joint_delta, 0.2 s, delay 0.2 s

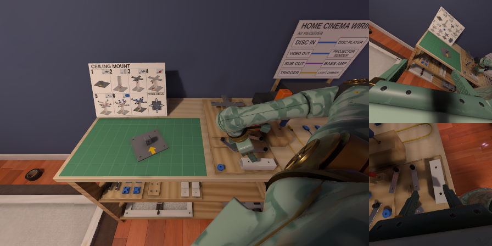R joints 14 89 -33 133 117 -134 46, 225 -466 73, -36 -44 -82, -78 63 0, 61. L joints -31 45 82 140 -91 96 -30, 292 367 317, 67 -56 -49, -47 -83 32, 110. Torso joints 312. Base. Head -40 43. Camera 140 -53 531, 57 -47 -68, -64 -77 0

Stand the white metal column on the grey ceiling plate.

R477624423534381728402500 B500500500
